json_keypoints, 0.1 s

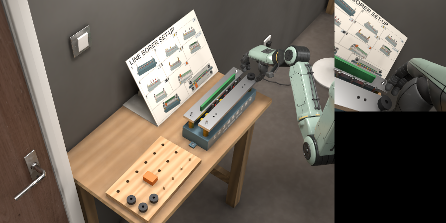R 457 -339 153, 21 -10 -97, 89 -40 23, 43, tips 17 24 149, 31 85 150, 9 86 150, -13 49 80. Base. Camera 71 1035 1426, 33 -59 -73, -87 -49 0
{"arm": {"points": [432.6, -327.3, 270.1, 429.8, -326.3, 146.1, 485.2, -351.6, 160.5], "thumb": [16.7, 23.7, 148.6], "index": [30.7, 85.4, 149.6], "middle": [8.5, 85.5, 149.7], "ring": [-13.3, 48.5, 79.6]}, "base": [0.0, 0.0, 0.000]}

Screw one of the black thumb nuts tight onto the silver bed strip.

{"arm": {"points": [431.8, -326.1, 269.3, 428.7, -324.9, 145.4, 483.9, -350.1, 159.4], "thumb": [19.1, 24.8, 148.6], "ring": [-13.3, 48.3, 79.4]}}
